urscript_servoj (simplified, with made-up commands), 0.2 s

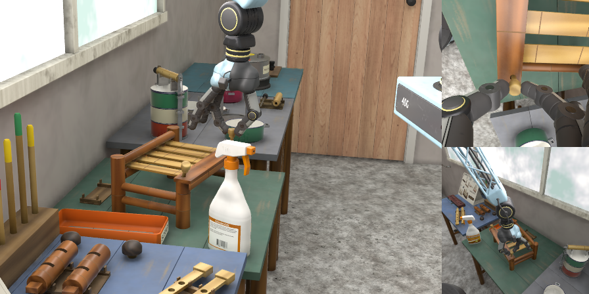R joints 42 38 -5 117 5 21 -20, 468 -436 165, 4 -7 -100, 86 -50 7, 13, tips 0 -20 175, 30 96 176, 0 17 178, -30 94 176. Torso joints 468. Camera 699 1229 654, -12 -94 -31, -99 11 3
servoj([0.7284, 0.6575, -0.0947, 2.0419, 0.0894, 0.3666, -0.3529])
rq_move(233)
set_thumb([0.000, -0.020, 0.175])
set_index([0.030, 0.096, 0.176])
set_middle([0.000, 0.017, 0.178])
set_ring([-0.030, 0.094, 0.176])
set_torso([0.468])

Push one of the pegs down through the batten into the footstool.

servoj([0.7303, 0.6720, -0.0923, 2.0394, 0.0908, 0.3564, -0.3537])
rq_move(255)
set_thumb([0.000, 0.000, 0.166])
set_middle([0.000, -0.017, 0.160])
set_ring([-0.030, 0.095, 0.176])
